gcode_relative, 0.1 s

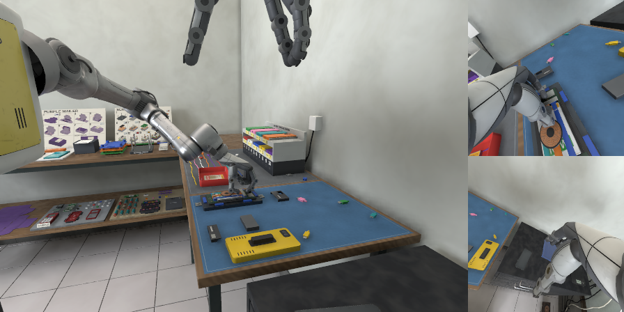R 515 -68 409, 0 0 -100, 100 0 0, 104, tips 9 -10 133, 25 112 135, 7 113 135, -11 113 131. L 549 393 29, 7 -15 -99, -98 -22 -4, 9, tips 17 -32 122, 18 -68 123, 7 -47 80, -11 -44 72. Base. Camera 491 -381 364, 4 97 -25, 100 -4 -2

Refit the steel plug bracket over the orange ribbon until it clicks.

T2 G91 G1 X0.2 Y0.3 Z0.3 A0.0 B0.0 C0.0 S6.5
